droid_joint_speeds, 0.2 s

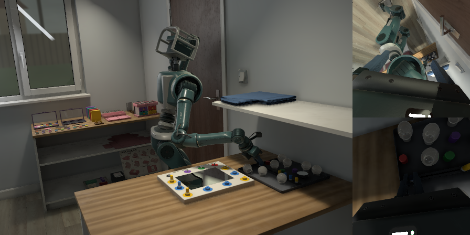R joints -24 36 41 97 -109 70 -48, 352 -533 36, 61 18 -77, 30 -96 1, 12. L joints 153 -6 76 125 20 104 126, 101 362 418, 14 -57 -81, 84 -37 40, 110. Torso joints 382. Base. Camera -273 -1961 618, 14 97 -21, 99 -15 -6

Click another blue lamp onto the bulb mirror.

[-0.28, -0.14, 0.32, 0.45, -0.11, 0.05, 0.42, 1.00, 0.01, 0.01, 0.00, 0.00, -0.01, 0.00, 0.00, 0.00, 0.000, 0.000, 0.000, 0.00]
